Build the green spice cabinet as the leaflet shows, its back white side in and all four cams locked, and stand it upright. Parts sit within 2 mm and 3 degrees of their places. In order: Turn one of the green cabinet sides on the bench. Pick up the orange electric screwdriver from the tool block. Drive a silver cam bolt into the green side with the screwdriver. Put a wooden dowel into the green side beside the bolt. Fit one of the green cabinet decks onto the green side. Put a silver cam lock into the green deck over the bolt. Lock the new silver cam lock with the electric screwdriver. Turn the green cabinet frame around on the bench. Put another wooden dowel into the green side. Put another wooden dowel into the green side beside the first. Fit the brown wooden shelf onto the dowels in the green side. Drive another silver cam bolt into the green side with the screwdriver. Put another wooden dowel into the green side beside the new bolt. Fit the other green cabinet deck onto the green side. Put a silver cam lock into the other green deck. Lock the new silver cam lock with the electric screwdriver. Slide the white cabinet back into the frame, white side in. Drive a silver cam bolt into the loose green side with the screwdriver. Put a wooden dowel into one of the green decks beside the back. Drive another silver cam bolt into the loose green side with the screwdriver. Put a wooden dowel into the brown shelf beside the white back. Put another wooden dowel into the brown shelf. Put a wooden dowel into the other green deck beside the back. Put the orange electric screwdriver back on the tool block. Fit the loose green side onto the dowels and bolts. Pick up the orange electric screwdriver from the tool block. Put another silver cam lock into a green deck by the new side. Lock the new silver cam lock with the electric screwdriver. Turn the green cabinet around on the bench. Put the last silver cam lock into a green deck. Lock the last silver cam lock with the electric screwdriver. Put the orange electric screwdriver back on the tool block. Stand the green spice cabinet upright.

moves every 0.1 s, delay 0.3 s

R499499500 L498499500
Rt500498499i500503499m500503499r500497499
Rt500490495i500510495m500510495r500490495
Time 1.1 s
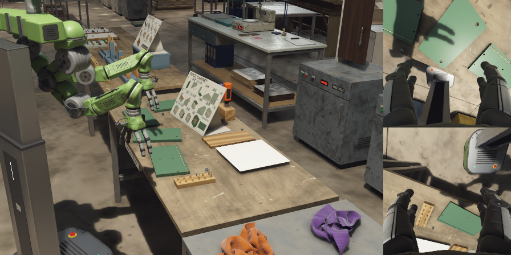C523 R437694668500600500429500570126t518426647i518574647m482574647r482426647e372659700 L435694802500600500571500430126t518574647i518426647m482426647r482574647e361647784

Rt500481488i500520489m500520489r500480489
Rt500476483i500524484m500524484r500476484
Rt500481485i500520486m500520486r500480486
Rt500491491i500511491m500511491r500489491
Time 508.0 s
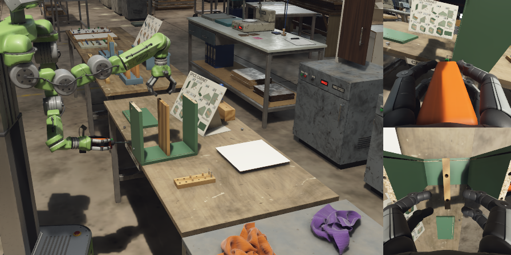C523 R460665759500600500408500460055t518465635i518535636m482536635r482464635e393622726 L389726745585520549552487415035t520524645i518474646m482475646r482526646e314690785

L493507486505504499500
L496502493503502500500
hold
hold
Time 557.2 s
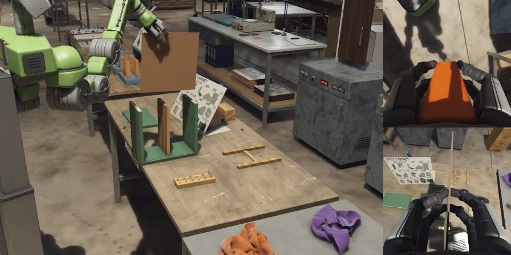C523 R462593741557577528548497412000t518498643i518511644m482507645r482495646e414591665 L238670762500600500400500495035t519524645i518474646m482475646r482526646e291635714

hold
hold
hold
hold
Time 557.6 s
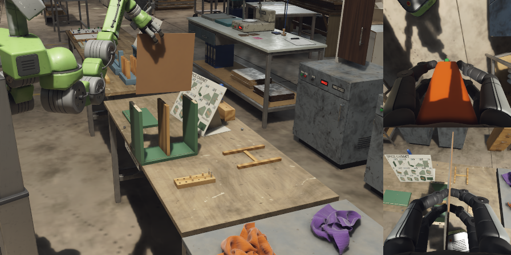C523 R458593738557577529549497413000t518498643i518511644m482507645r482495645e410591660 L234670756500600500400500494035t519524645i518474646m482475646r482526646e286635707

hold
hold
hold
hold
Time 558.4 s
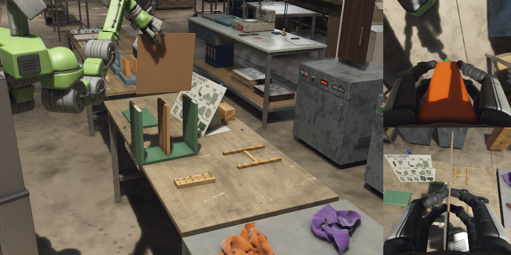C523 R459593738556577529549497413000t518498643i518511644m482507645r482495645e410591660 L234670757500600499400500494035t519524645i518474646m482475646r482526646e287635707

hold
hold
R500510495
R500521492
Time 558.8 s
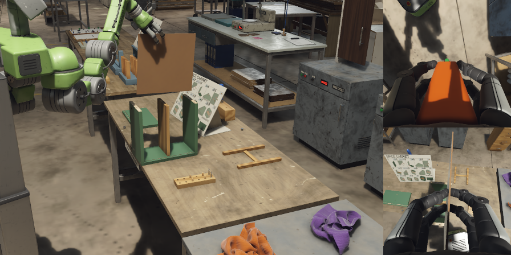C523 R459593738556577529549497413000t518498643i518511644m482507645r482495645e410591660 L235670757500600499400500494035t519524645i518474646m482475646r482526646e287635707

R501526491
R501523492500501499500
R500514494
hold
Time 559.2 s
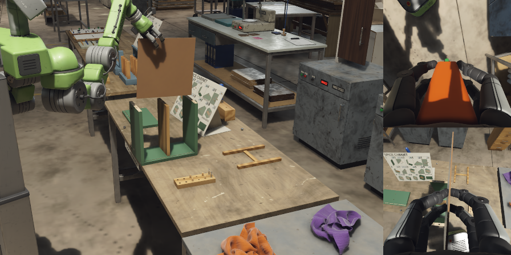C523 R459599737557577529549497413000t518498643i518511644m482507645r482495645e411597659 L234671757500600499400500494035t519524645i518474646m482475646r482526646e287635707

hold
hold
hold
hold
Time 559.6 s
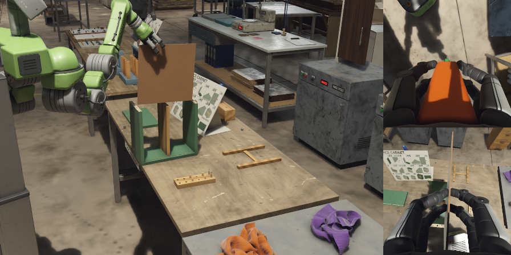C523 R459605736557577528548496413000t518498643i518511644m482507645r482495645e410604658 L235670757500600499400500494035t519524645i518474646m482475646r482526646e287635707

hold
hold
R500502497500500499500
R500505498500500498500
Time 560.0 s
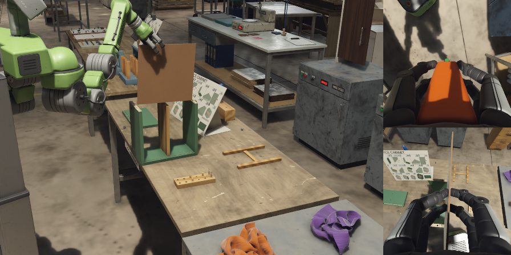C523 R459605736557577528548496413000t518498643i518511644m482507645r482495645e410604658 L234670757500600499400500494035t519524645i518474646m482475646r482526646e287635707

R500506498500501497500
R500505498
hold
R500499497500500499500
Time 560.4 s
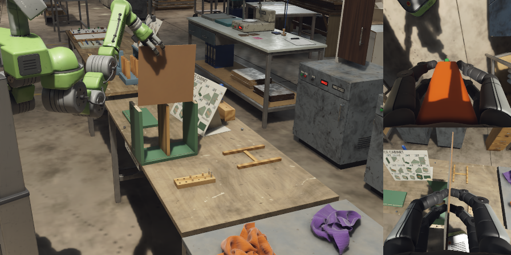C523 R460607736559576528548495412000t518498643i518511644m482507645r482495645e410606658 L234670757500600499400500494035t519524645i518474646m482475646r482526646e287635707

Rt500520487m500460468
hold
hold
hold
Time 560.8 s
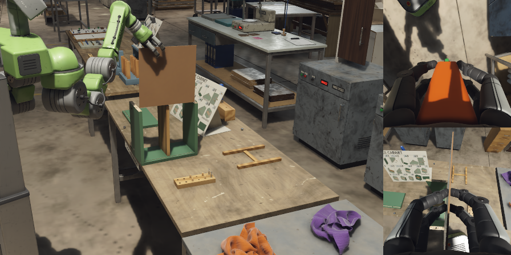C523 R460608736560575527547494412000t518498643i518511644m482507645r482495645e409607658 L234670757500600499400500494035t519524645i518474646m482475646r482526646e287635707

hold
hold
R500500498
R500501498
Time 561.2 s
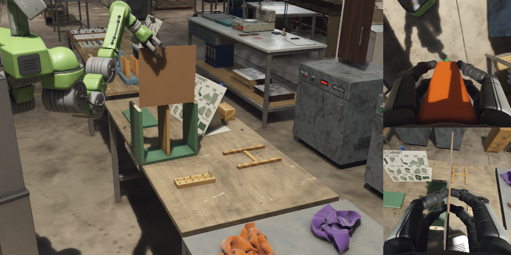C523 R460608736560575527547494412000t519498643i518511644m482507645r482495645e409607658 L234670757500600499400500494035t519524645i518474646m482475646r482526646e287635707

R500502498
R500502498
R500502498
R500501497
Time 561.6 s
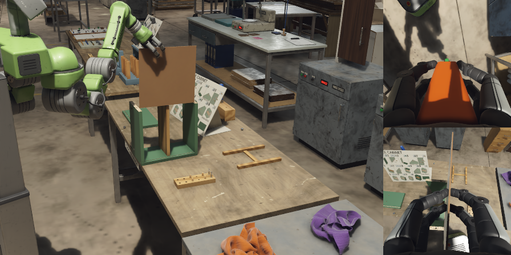C523 R460609736560575527547494412000t519498643i518511644m482507645r482495645e409608658 L234670757500600499400500494035t519524645i518474646m482475646r482526646e287635707

R500500497
hold
hold
hold
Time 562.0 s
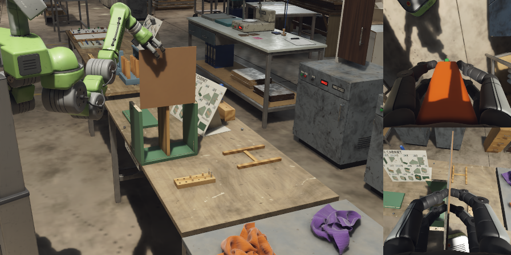C523 R460610736560575527547494412000t519498643i518511644m482507645r482495646e409609658 L234670757500600499400500494035t519524645i518474646m482475646r482526646e287635707

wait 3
R500498498
R500496498
R499494497
R498494496
hold
hold
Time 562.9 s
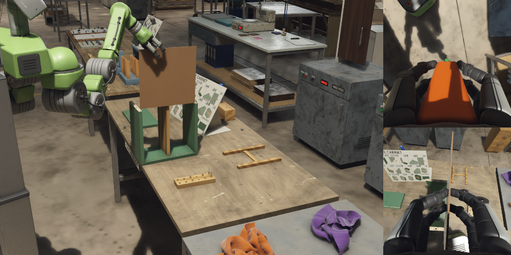C523 R460609736560575527547494412000t519498643i518511644m482507645r482495645e409609658 L234670757500600499400500494035t519524645i518474646m482475646r482526646e287635707

hold
hold
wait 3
R499498498
hold
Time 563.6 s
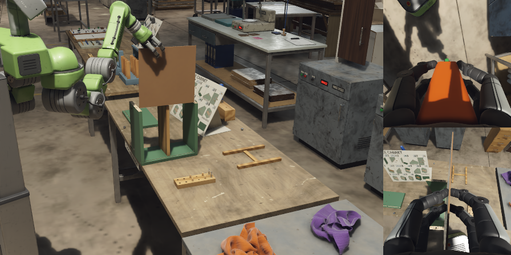C523 R460608736560575527547494412000t519498643i518511644m482507645r482495645e409608658 L234670757500600499400500494035t519524645i518474646m482475646r482526646e287635707

R499500498
R499502498
R500503498
R500502497
hold
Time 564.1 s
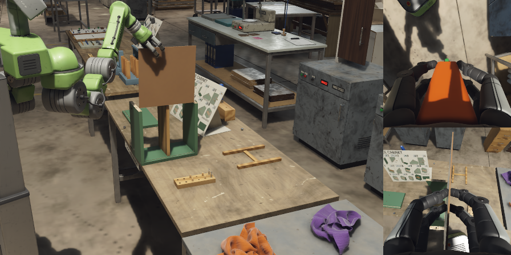C523 R459609736560575527547494412000t519498643i518511644m482507645r482495645e409608658 L234670757500600499400500494035t519524645i518474646m482475646r482526646e287635707

hold
hold
hold
hold
R500499498
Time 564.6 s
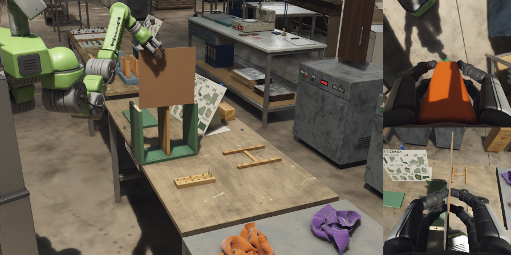C523 R459610736560575527547494412000t519498643i518511644m482507645r482495645e409609658 L234670757500600499400500494035t519524645i518474646m482475646r482526646e287635707

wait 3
R504498498
R507499499
R506502499
R502505498
R500506497
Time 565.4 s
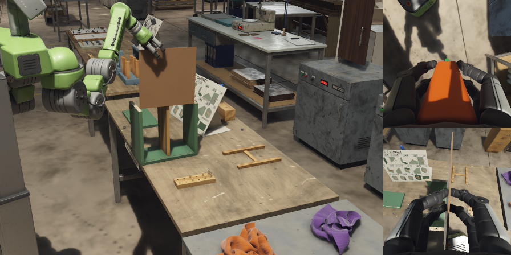C523 R460610737560575527547494412000t519498643i518511644m482507645r482495645e410609658 L234670757500600499400500494035t519524645i518474646m482475646r482526646e287635707

R499505497
R500503498
hold
hold
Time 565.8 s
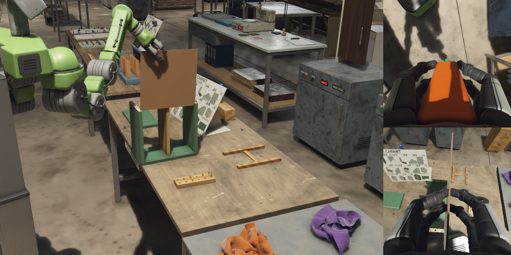C523 R461612737560575527547494412000t519498643i518511644m482507645r482495645e410610659 L234670757500600499400500494035t519524645i518474646m482475646r482526646e287635707

hold
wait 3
R498501496501500499500
R496504495501500498500
R495506495501500497500
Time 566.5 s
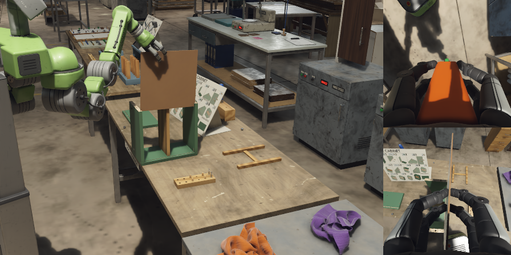C523 R461613737560575527547494412000t519498643i518511644m482507645r482495645e410611659 L234670757500600499400500494035t519524645i518474646m482475646r482526646e287635707

R495507495501500497500
R495507495501500498500
R496505495501500498500
hold
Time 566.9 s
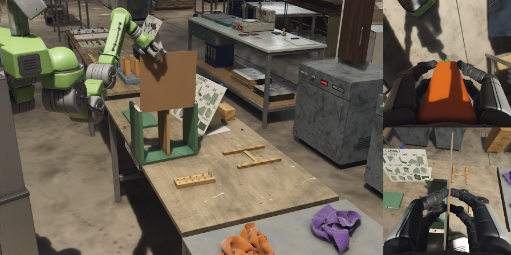C523 R460615736561574528547494412000t519498643i518511644m482507645r482495645e409615658 L234670757500600499400500494035t519524645i518474646m482475646r482526646e287635707

R499500497
hold
hold
R500498498
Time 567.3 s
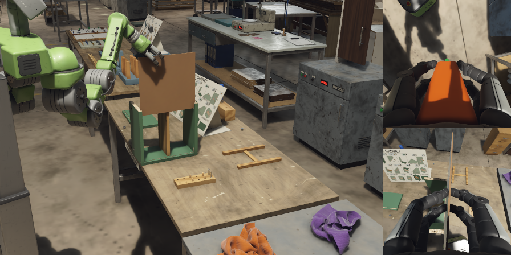C523 R459618735563572529547494412000t519498643i518511644m482507645r482495645e408619656 L234670757500600499400500494035t519524645i518474646m482475646r482526646e287635707

hold
hold
hold
R500505497
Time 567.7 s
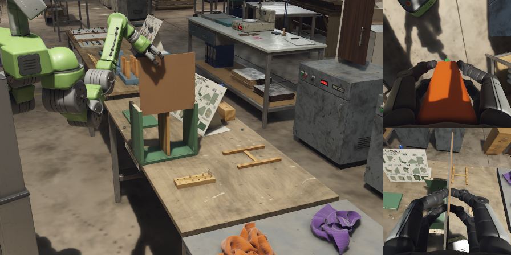C523 R459618735563572528547493412000t519498643i518511644m482507645r482495645e408619656 L234670757500600499400500494035t519524645i518474646m482475646r482526646e287635707

R500512497
R500522498500500500500
R500530498
R500534498
R500534498
